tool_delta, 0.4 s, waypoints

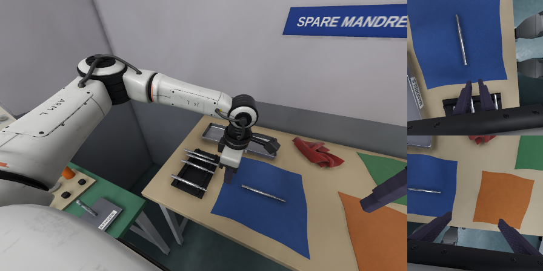R 415 299 98, 0 100 0, 91 0 -42, 128. L 87 413 268, 0 100 0, -41 0 -91, 18. Base. Head 25 40. Camera 1329, 0 64 77, 100 0 0

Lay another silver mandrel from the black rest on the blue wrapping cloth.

R500500500 L375553498499499501508 B500500500
